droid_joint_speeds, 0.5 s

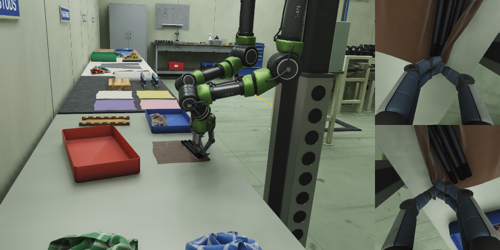R joints -20 -9 86 26 -108 38, 304 -84 861, 1 4 -100, 95 -31 0, 0, tips 0 -7 146, 12 4 147, -12 4 147. L joints -14 -4 79 24 -112 29, 335 100 857, -3 -10 -99, -97 -25 5, 0, tips 0 3 144, 12 0 146, -12 0 146. Torso joints 830. Base. Camera 668 1257 1316, -22 -93 -29, -98 21 4

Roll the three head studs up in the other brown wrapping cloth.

[0.07, 0.07, -0.05, -0.02, -0.04, -0.08, 1.00, 0.000, 0.000, 0.000, 0.000, 0.000, 0.000, 0.000, 0.000, 0.000, 0.00, 0.02, -0.02, 0.00, 0.02, 0.01, 1.00, 0.000, 0.000, 0.000, 0.000, 0.000, 0.000, 0.000, 0.000, 0.000, 0.000, 0.000, 0.000, 0.000]
